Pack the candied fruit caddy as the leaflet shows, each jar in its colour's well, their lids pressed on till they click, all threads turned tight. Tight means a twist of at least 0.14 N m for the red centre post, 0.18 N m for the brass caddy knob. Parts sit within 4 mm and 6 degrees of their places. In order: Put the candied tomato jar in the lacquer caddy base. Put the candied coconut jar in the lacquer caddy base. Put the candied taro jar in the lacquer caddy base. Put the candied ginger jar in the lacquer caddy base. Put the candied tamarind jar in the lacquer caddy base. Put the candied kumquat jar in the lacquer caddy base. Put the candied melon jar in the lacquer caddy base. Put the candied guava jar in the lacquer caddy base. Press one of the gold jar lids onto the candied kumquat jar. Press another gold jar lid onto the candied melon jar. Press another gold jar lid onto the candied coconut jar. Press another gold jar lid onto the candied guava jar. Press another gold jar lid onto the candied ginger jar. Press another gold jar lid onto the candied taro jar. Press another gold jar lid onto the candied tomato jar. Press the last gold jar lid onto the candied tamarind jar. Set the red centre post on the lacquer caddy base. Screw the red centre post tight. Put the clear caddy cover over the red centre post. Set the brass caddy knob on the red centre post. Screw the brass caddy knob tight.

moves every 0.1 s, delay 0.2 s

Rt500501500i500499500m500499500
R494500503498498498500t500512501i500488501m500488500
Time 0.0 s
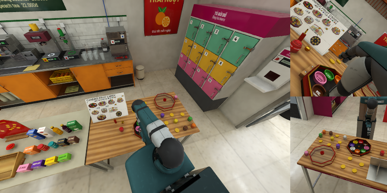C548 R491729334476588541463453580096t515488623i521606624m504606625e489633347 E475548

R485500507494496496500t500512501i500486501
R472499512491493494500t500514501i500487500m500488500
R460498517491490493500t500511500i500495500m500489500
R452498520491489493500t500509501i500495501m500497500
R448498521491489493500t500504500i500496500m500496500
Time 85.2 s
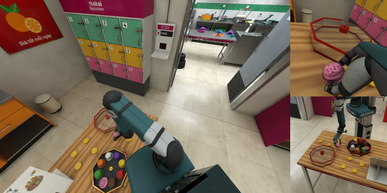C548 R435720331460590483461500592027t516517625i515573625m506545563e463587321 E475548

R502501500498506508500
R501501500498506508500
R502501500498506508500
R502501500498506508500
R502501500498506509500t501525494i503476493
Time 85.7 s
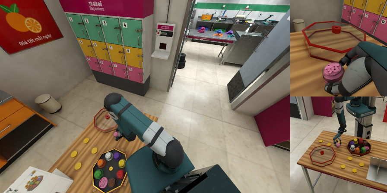C548 R436720331445582485473500596027t516517625i515573625m506545563e462592323 E475548

R501501500498506509500
R501501499499505510500
R502501499499505510500
R502503499499505510500
R501509500499503506500
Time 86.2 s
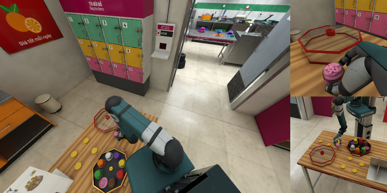C548 R436720331431571488483500599027t515517624i515573625m506545563e461600324 E475548

R501515500
R500511500
hold
hold
hold
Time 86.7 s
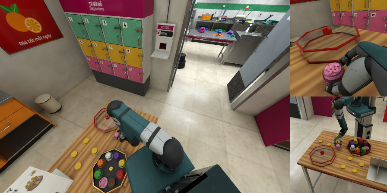C548 R436725331424565491488500599027t515517624i515573625m506545563e460609325 E475548

R500501500
R500503500
R501504500
R501503500
R500503500
R500503500
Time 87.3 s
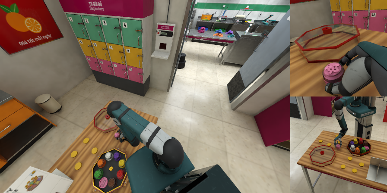C548 R436726331424565491488500599027t515517624i516573625m506545563e460610325 E475548

R500500500
hold
hold
R500500500
hold
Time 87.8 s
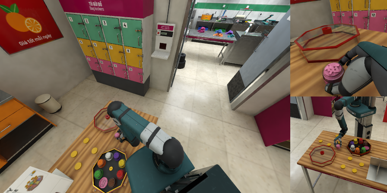C548 R436726331424565491488500599027t515517624i516573625m506545563e460610325 E475548

hold
Rt503521496i502480495
Rt501509499i500492499
Rt500499500i500501500
Rt499497500i500503500
R504495500500501501500t500496500i501504500
R509489501500502501500t500487500i500514500m500499504
R517481502500503500500t500487500i499516500m500498507
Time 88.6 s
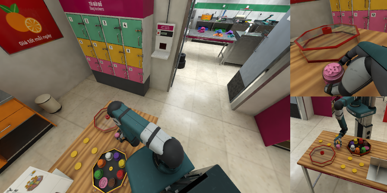C548 R436726331424565491488500599030t515515625i516575625m506545563e460610325 E475548

R522475502500504500500t500491500i499511500m500498507
R522474502499505500500m500500506
R518479502499504500500i500501500m500500505
R510488501500502500500t500501500
R503496500
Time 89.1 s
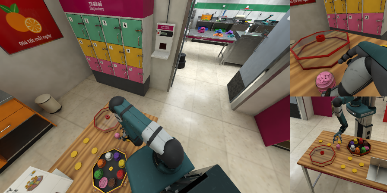C548 R445716332424565495494500600051t515501625i515591626m506543571e464602328 E475548

hold
hold
hold
Rt500498500i501502500m500500505
Rt500494500i502507500m499503521
Rt500489499i504512499m498523541
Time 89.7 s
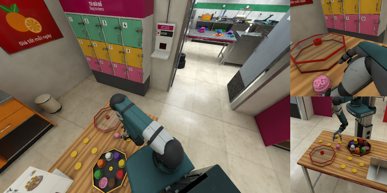C548 R447713333424565497496500600050t515502625i515591626m506543574e465600329 E475548

Rt500489498i505509499m498555543
Rt500492499i504507499m499552528
Rm500538508
Rm500517500
hold
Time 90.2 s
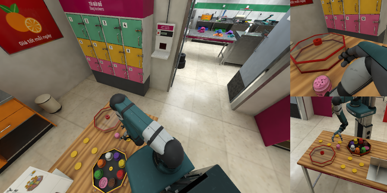C548 R447713333424565497496500600096t515489623i521605624m504595626e465600329 E475548

Rt500506501i500495501m500497499
R498494500t500517502i500484502m500489500
R494488500500499500500i500485501m500488500
R492489499501496494500t500512500i500489500m500488500
R493495499501492487500t500499500i500502500m500499500
